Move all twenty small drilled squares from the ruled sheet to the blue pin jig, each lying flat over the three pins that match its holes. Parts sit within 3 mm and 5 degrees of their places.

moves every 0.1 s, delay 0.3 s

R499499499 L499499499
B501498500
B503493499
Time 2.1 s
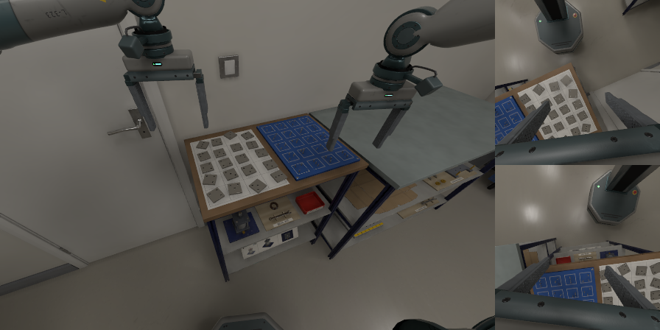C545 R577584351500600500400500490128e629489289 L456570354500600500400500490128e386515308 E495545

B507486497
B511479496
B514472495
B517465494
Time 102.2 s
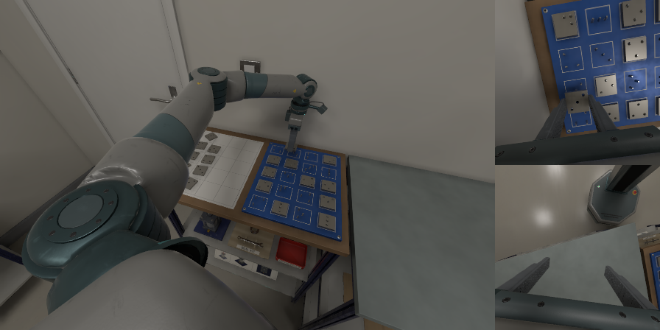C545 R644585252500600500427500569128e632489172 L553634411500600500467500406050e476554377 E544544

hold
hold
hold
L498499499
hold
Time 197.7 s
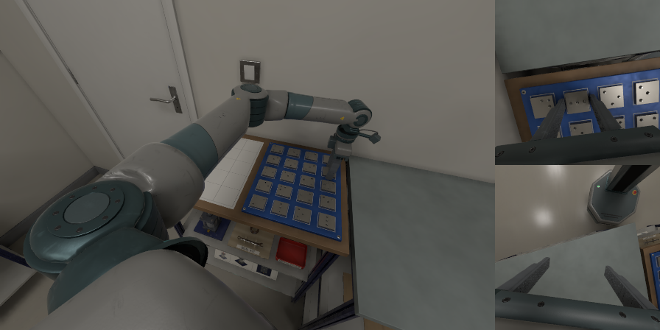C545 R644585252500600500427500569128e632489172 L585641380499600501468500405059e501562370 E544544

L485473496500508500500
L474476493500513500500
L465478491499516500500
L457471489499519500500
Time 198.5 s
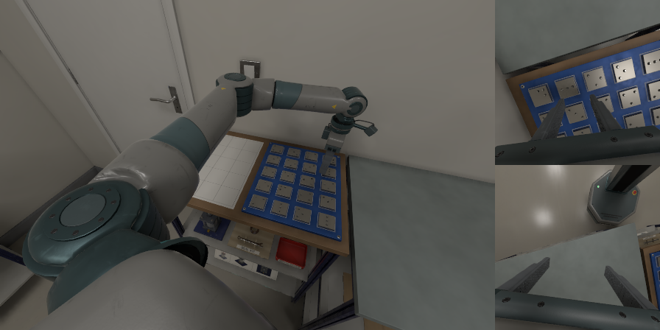C545 R644585252500600500427500569128e632489172 L573627376500600501448501414059e485553376 E544544

L460459489499519501500
L470469492499517501500
L479479494500514501500
L488487496
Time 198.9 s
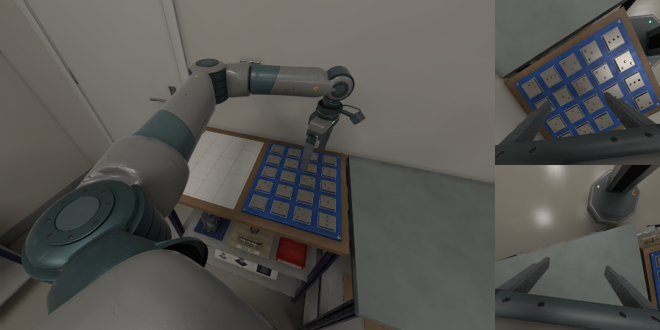C545 R644585252500600500427500569128e633489172 L558611372501600501430501428128e471546378 E544544

hold
hold
hold
hold
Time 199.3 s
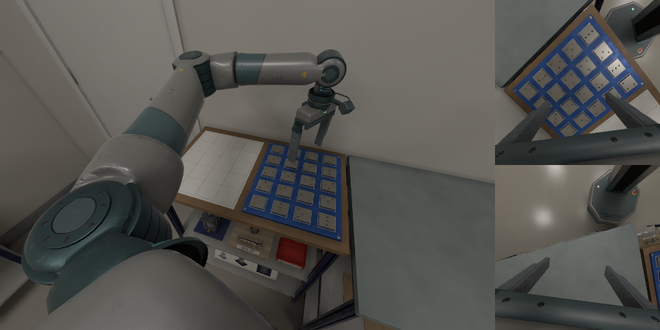C545 R644585252500600500427500569128e633489172 L551605371500600501420501439128e466544378 E544544

hold
hold
hold
hold
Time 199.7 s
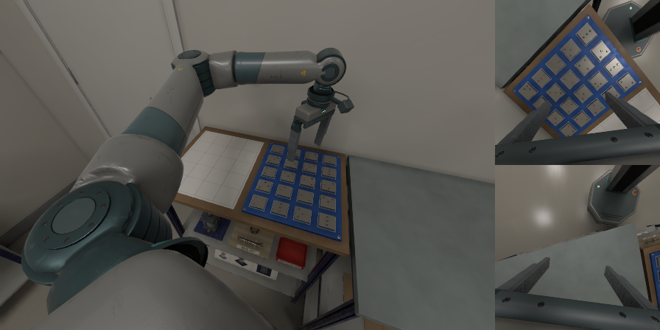C545 R644585252500600500427500569128e632489172 L551604371500600501420501440128e466544378 E544544

hold
hold
hold
hold
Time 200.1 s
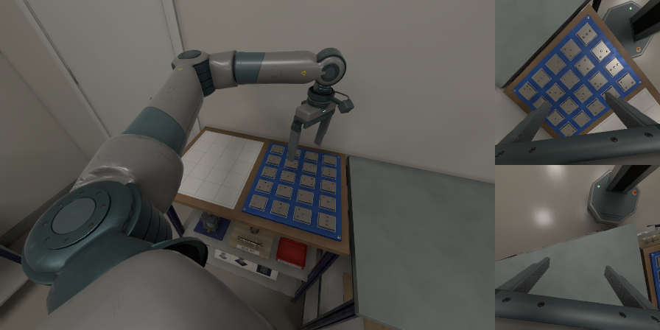C545 R644585252500600500427500569128e632489172 L551604371500600501420500440128e466544378 E544544

done
